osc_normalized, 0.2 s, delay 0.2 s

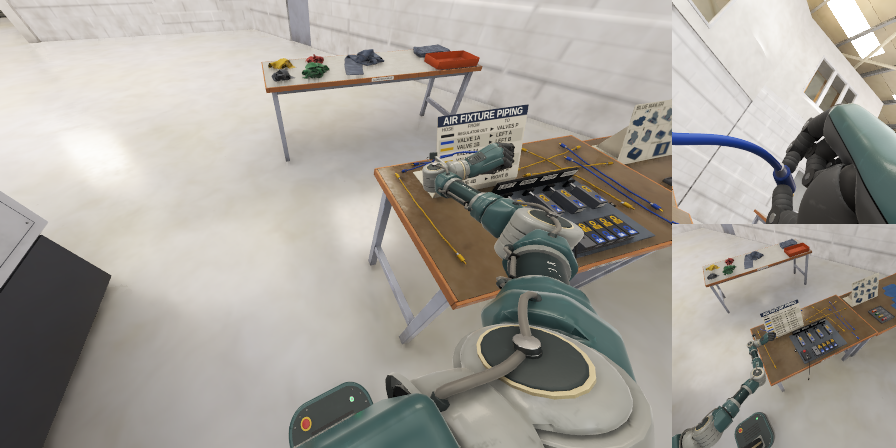R 453 -731 1151, -27 -89 -37, -9 -36 93, 2, tips 16 34 107, 19 59 108, 6 43 66, -10 40 60, -20 37 57. Base. Head -23 50. Camera 125 -37 1560, 58 -24 -77, -39 -92 0

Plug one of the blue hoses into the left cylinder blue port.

[0.090, 0.113, 0.234, -0.019, -0.117, 0.167, 1.00, 0.000, 0.000, 0.000, 0.000, 0.000, 0.000, 0.000, 0.000, 0.000, 0.000, 0.000, 0.000, 0.000, 0.000, 0.000, 0.000, 0.000, 0.000, 0.000, 0.000]
